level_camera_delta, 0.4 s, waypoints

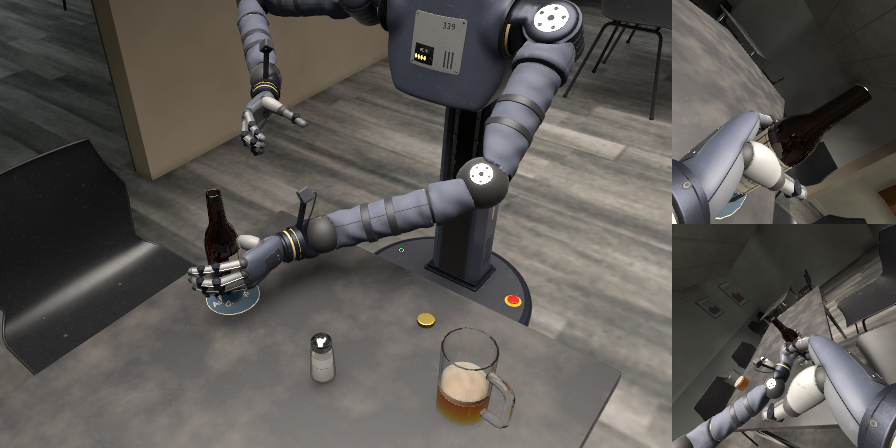R -127 584 1111, 64 18 -74, -76 -1 -65, 88, tips 15 -5 124, 21 98 126, 4 98 125, -12 98 122, -28 97 106. L -252 690 851, -99 -2 13, 13 1 99, 95, tips 15 8 124, 21 -102 125, 4 -101 126, -13 -102 122, -28 -101 104. Camera 787, -2 59 80, 100 3 0

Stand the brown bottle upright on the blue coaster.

R500500500500500500499t500500500i500500500m500500500r500500500l500502500 L527495496500500500501t500504499i500496499m500495500r500495500l500497498
